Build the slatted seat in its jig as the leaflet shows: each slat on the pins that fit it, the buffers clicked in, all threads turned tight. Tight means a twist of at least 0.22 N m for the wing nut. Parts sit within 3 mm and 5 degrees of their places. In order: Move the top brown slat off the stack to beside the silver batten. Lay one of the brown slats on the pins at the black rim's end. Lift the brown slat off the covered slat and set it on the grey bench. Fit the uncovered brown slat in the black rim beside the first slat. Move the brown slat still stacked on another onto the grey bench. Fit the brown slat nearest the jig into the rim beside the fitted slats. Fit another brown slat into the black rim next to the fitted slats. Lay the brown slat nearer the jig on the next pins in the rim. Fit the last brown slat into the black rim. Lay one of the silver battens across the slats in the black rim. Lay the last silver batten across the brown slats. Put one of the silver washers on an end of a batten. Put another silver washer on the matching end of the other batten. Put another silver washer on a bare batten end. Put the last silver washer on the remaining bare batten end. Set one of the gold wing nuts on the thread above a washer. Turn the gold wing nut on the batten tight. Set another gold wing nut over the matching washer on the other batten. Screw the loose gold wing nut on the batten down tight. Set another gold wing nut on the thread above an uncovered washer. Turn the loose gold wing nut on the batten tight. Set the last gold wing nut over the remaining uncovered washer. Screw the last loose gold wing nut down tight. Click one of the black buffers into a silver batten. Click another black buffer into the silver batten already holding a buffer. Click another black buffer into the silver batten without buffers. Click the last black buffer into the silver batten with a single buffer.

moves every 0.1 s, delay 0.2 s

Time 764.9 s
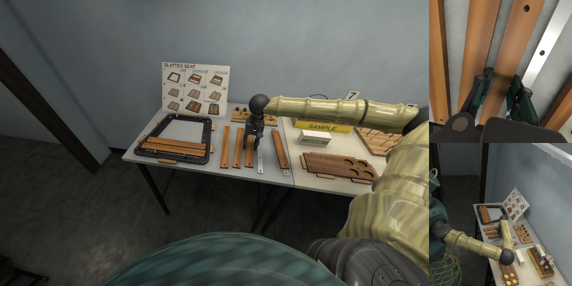C545 R546644391500600500598500482038e652569334 E482545

R500499499
R500497499
R500493500
R499487500
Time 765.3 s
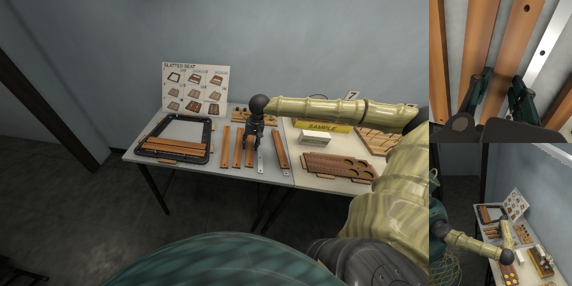C545 R546643391500600500598500482046e652569334 E482545

R499480499
R493474500500499500500
R481470502
R466477503500497500500e477491524
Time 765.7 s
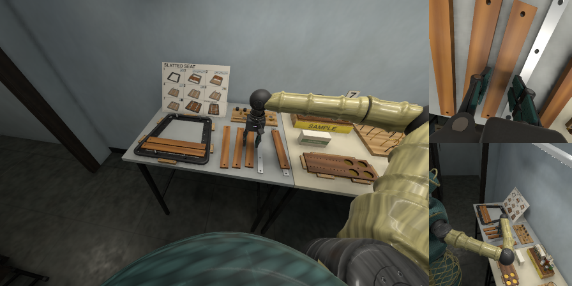C545 R546637391500600500598500482046e652567334 E482545

R453490504500495499500
R450502504500495499500
R454508504500496500500
R464511503
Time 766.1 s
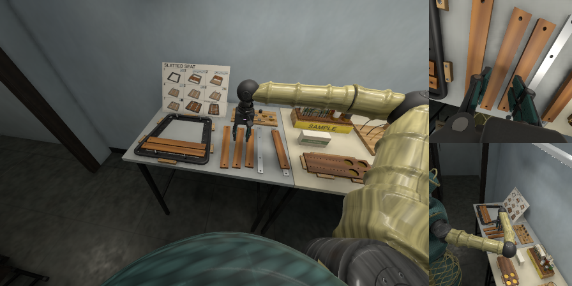C545 R530629393501600500599499487046e643563343 E482545

R473511502
R483509501
R493504500
hold
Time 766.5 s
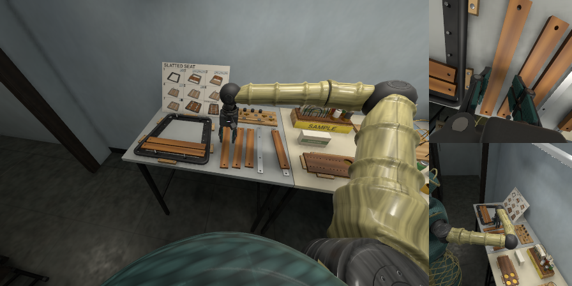C545 R516634394501600500599499490046e629561355 E482545

hold
hold
R500507500
R500515500
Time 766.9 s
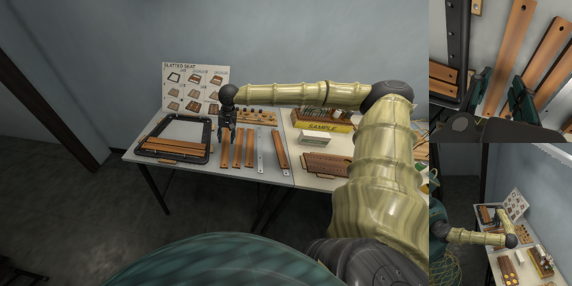C545 R515634394500600500599500490046e628561356 E482545

R500517500e501510501
R499514500
R500511500
R500509499
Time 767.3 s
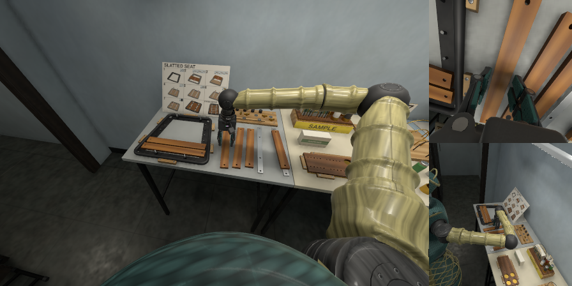C545 R515640394500600500599500490046e628563356 E482545

R499505499
hold
hold
R500499500500500500460
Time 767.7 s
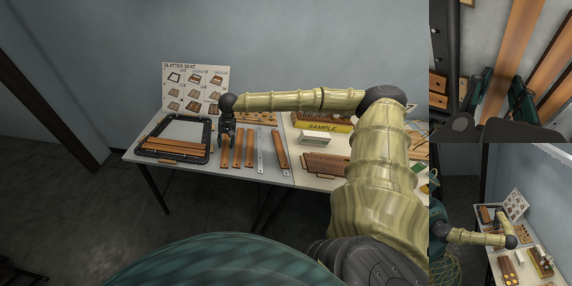C545 R515644394500600500599500490046e628565356 E482545

R500500500500500500460
R500500500500500500460
R499500500500500500461
hold
hold
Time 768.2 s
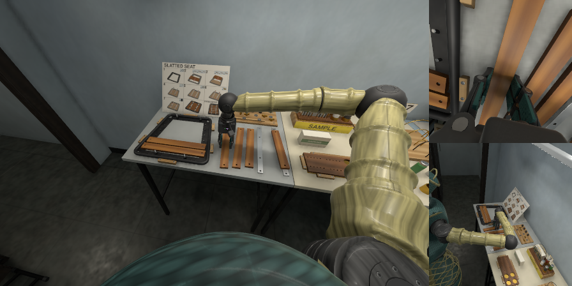C545 R515644394500600500599500490038e628565357 E482545

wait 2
R500495500
R500489499
R500481499
R497474500500501500500
R487469503500508499500
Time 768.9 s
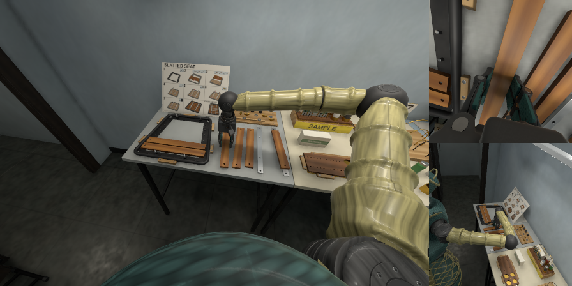C545 R515641394500600500599500490038e628564356 E482545

R475470505500518498500
R462481508499530496500e461487523
R454493509498539495500e449490528
R451500510497544495500e446493527
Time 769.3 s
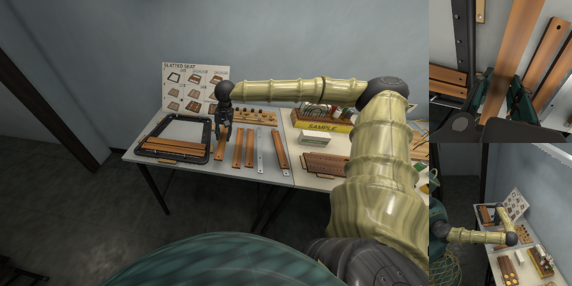C545 R510629395501600500597499476038e623558359 E482545

R451500511497545496500
R451499510496544497500
R450499509495544498500
R449501510495545499500
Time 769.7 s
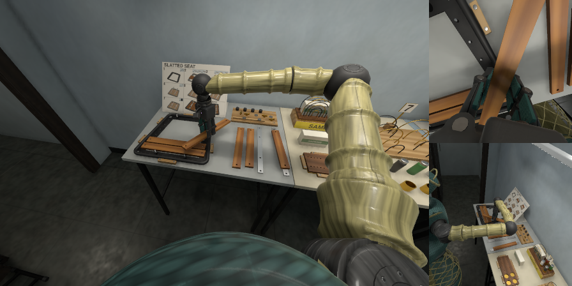C545 R489628400507599492564490423038e600554370 E482545

R451502510496543499500e461504511
R455505509497533500500
R460510508498522501500
R468511507499511501500
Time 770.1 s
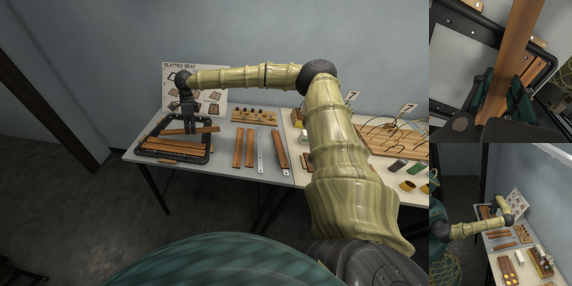C545 R467628404501598482502482402038e580554377 E482545

R478510505
R489506503
R497502501
hold
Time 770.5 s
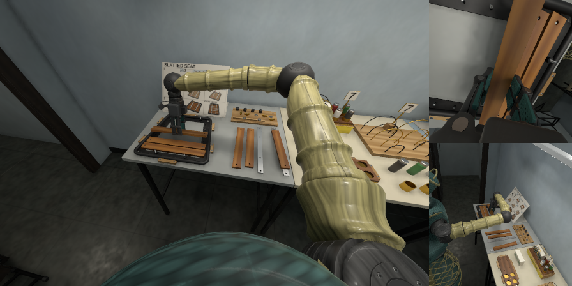C545 R453632407497598479482479404038e567557379 E482545

hold
hold
hold
hold
R501499499
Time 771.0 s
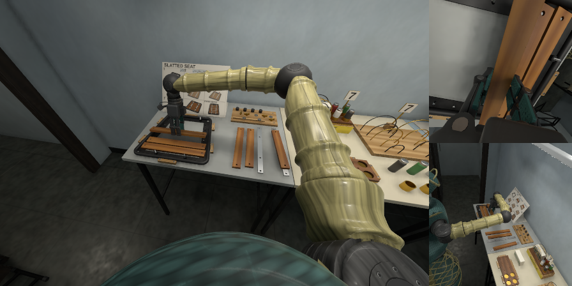C545 R452633407497598480483479404038e567557379 E482545

hold
hold
hold
R500510500500501500500
R500519500
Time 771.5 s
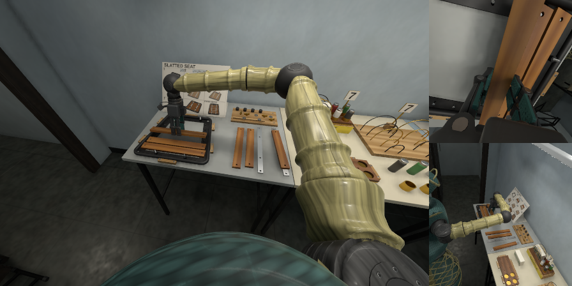C545 R452633407496598480483479404038e567557379 E482545

R500518500
R499511500
R500507500
R500505500
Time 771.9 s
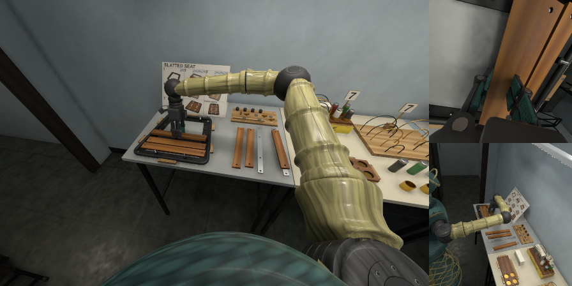C545 R452639407496598480482479404038e567560380 E482545

R500503500
hold
hold
R500500499500500500510
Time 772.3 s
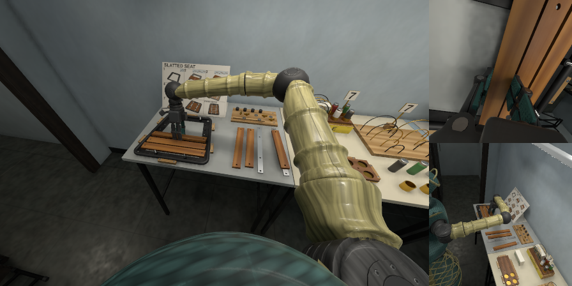C545 R452641407496598480482479404038e566561380 E482545

R500500500500500500508
hold
hold
R500497499
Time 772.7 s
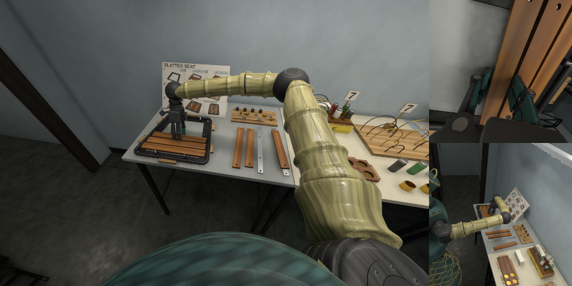C545 R452641407496598480482479404046e566561380 E482545

R500493499
R500485500
R500476500
R512474497501493500500
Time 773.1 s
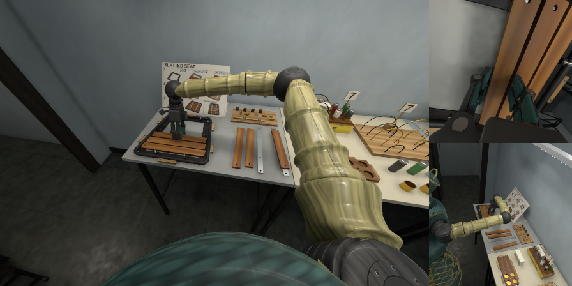C545 R452639407496598480482479404047e567560380 E482545

R533477493502481500500
R551485490504471500500
R560493489505464501500e553497488
R561499488504461501500e555503486
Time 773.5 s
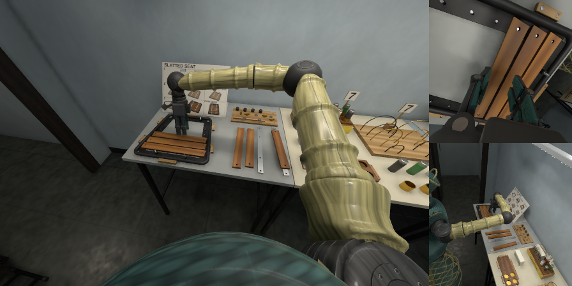C545 R462629405500598482500482402046e573555378 E482545

R561501488504460501500e557503482
R561501488504460502500e559504478
R562500488504460503500e560507474
R562499488504460503500e562508469
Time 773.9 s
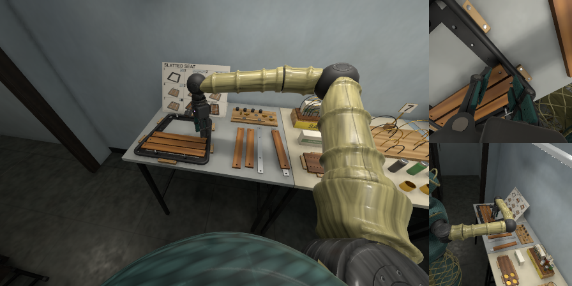C545 R489629400505600492555490417046e597555372 E482545

R561500488503460503500e563510464
R557504488502465503500e557513463
R550509489501474503500
R540512492500485501500
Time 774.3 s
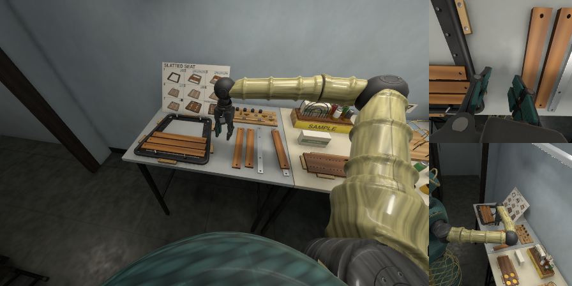C545 R515629395502600500593498462046e624558358 E482545

R529512494
R517509496
R507504498
R502500500500500500500
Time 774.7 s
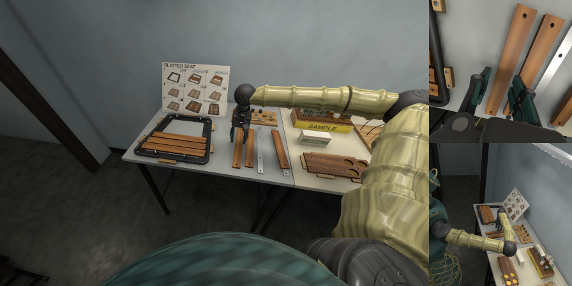C545 R531634392500600501598500481046e641563345 E482545

hold
R499499500
R498500500
R498501500
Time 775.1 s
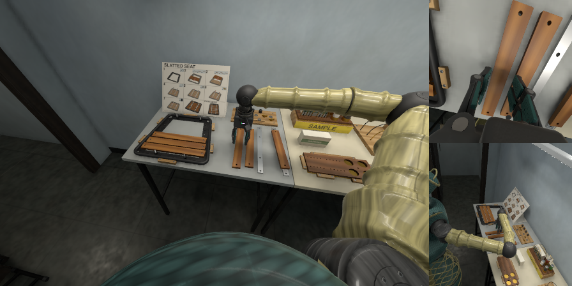C545 R533634392500600500598500481046e643564344 E482545

R499507499
R499514499
R500516500
R500514500
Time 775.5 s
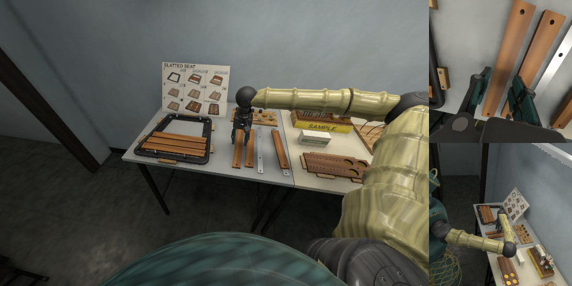C545 R532636392500600500598500481046e642564344 E482545

R500511499
R499509499
R499506500
hold
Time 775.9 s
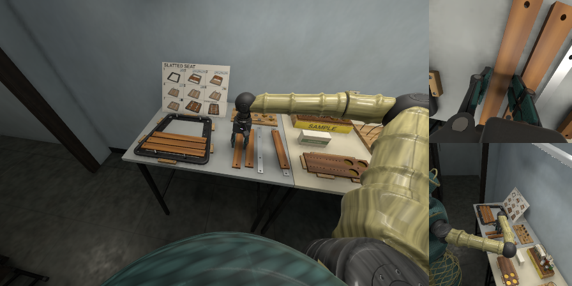C545 R532642392500600500598500481047e642566345 E482545

hold
R500499499500500500460
R500499499500500500460
R499499500500500500460
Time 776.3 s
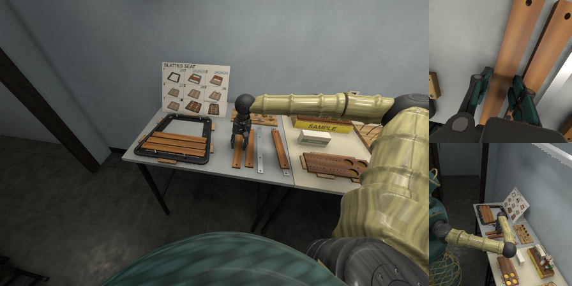C545 R532644392500600500598500481046e642566345 E482545

R499499500500500500490
R499499499500500500490
R500499499500500500490
hold
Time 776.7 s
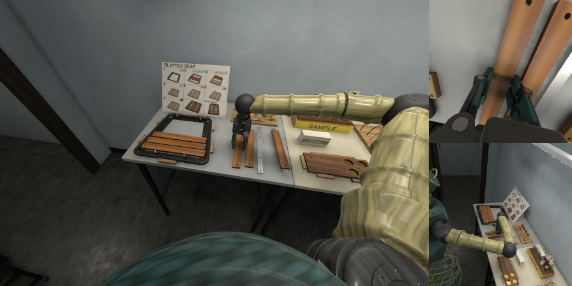C545 R532643392500600500598500481038e642566345 E482545

hold
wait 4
R499495500
R499488500
R500479500e500497499
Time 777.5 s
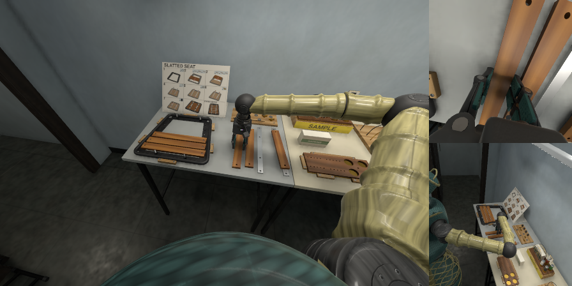C545 R532643392500600500598500481038e642566345 E482545

R497471500500501499500
R482469505499509498500
R465472512499519497500
R449483518498530496500
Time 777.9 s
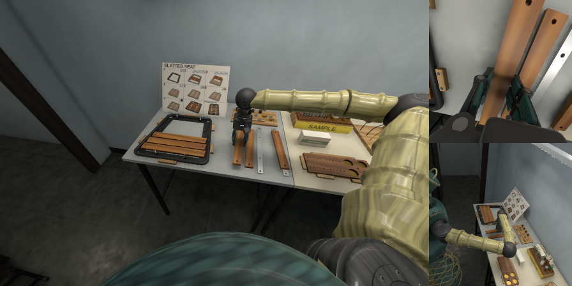C545 R532636392500600500598500480038e642565345 E482545

R442494520498537496500
R440500520497540496500e438492538
R439500520497541496500e437497534
R438500521497541497500
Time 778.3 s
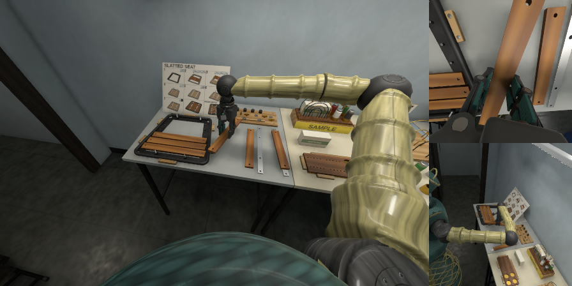C545 R512628399505600496581494442038e622557359 E482545

R437500521496540498500
R437500520496540499500
R438501520496539500500
R444505519497532501500
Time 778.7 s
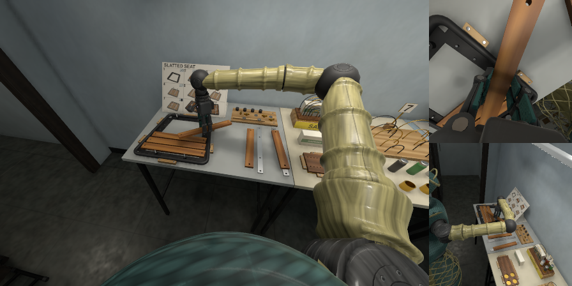C545 R489628407506599488539486409038e594555373 E482545

R452510517498523501500
R464512513499512501500
R476512509
R488507504
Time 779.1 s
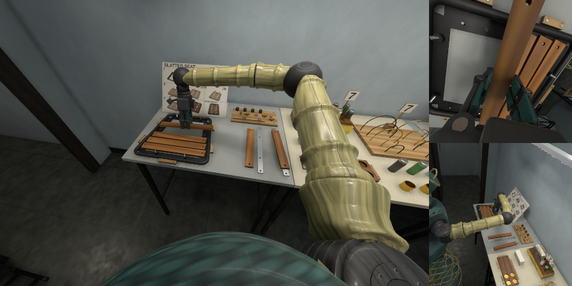C545 R461630416498598479485479403038e571556379 E482545

R497502501
hold
hold
R501510500
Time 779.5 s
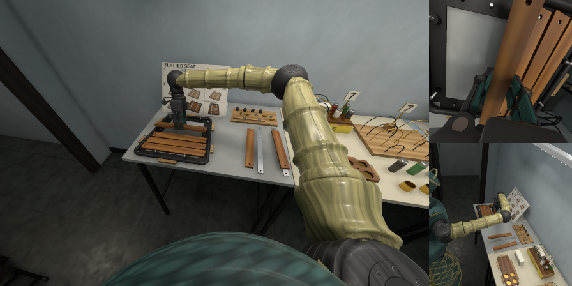C545 R454633418496598479482479404038e564558380 E482545

R501519500
R501519500
R500512500
R500507500
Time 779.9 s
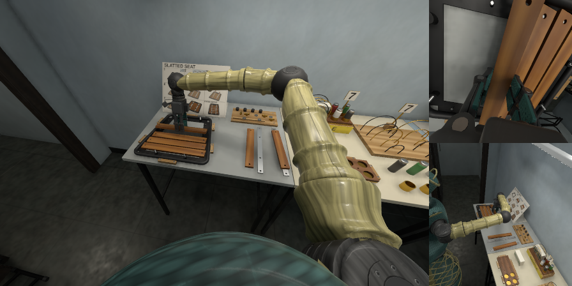C545 R454637418496598479482479404038e565560380 E482545

R500504500
R500502499
hold
R499500500
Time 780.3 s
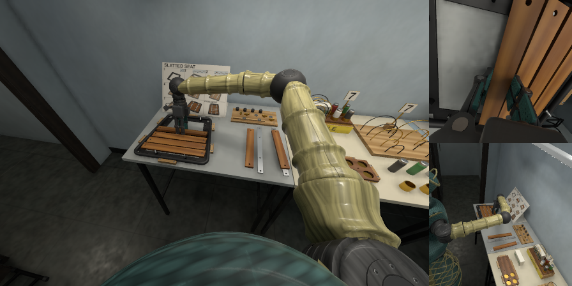C545 R455641419496598479482479404038e564562380 E482545

R499500500
hold
hold
R500500499501500500510
R500500499501500500508
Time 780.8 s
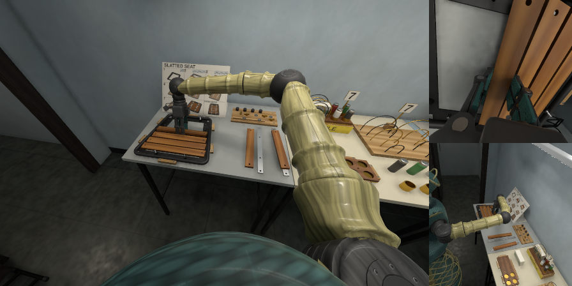C545 R454642419496598479482479404038e564562380 E482545

hold
hold
R500497500
R500493500
